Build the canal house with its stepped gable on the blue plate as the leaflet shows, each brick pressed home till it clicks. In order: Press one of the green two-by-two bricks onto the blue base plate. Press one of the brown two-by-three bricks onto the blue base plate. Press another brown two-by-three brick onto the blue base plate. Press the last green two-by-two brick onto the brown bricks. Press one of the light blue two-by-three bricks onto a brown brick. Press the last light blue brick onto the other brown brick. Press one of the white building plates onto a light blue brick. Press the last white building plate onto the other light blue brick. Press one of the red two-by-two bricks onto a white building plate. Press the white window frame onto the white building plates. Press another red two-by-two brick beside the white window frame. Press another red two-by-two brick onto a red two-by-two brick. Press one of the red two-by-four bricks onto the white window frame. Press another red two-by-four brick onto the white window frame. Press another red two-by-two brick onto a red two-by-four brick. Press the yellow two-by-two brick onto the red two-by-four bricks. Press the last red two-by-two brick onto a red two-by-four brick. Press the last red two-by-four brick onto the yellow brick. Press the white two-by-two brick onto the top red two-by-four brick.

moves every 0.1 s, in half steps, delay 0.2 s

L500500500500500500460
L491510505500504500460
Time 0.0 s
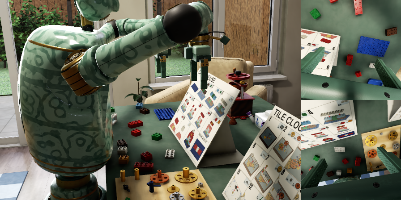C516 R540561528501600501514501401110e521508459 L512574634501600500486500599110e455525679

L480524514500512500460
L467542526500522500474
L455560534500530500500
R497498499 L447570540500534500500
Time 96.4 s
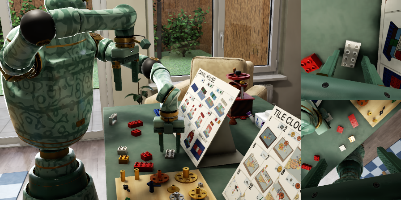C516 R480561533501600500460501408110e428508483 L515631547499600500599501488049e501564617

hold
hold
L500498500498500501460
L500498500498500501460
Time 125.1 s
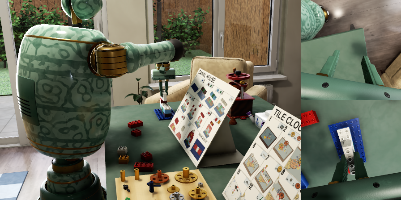C516 R515607666500600500401500484015e523542596 L442603700500600500530500595048e370549707

R498526507501500497500
R500526504
R501516502502498499500
R498508501
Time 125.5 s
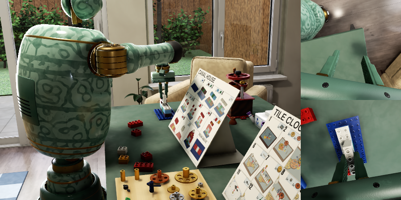C516 R515611668501600501401501484015e521545597 L442603700500600500530500595048e370549707

R498504501
hold
R499500498
hold
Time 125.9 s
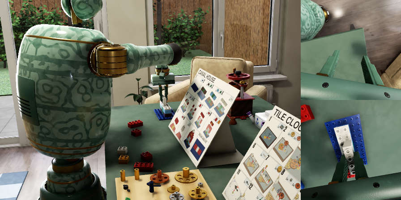C516 R515614668501600501401501483015e521546597 L442603700500600500530500595048e370549707

hold
R500498500
hold
R498500501
hold
R499500498
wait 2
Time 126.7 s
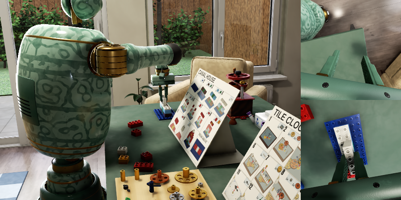C516 R515614668501600501401501483015e521546597 L442603700500600500530500595048e370549707

R499504498
R499510498
R499514498
R499520498
R500518500
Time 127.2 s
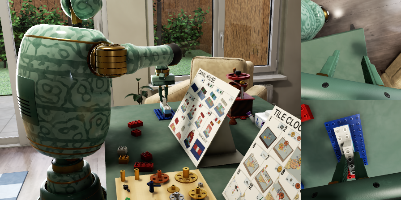C516 R515615668501600502401501484015e521547597 L442603700500600500530500595048e370549707

R499514498
R499504498
R499492498
R499490498
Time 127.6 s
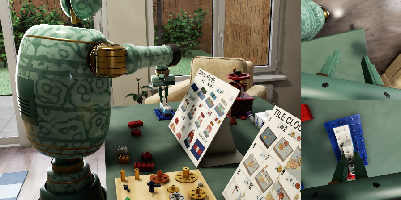C516 R515615668501600502401501484015e521547597 L442603700500600500530500595048e370549707

hold
R500496500
hold
hold
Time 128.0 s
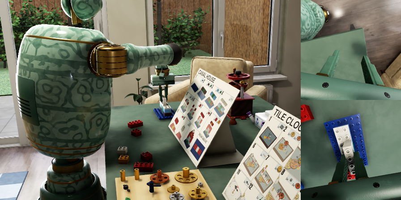C516 R515614668501600501401501483015e521546597 L442603700500600500530500595048e370549707

R499502498
R499506498500500500518
hold
hold
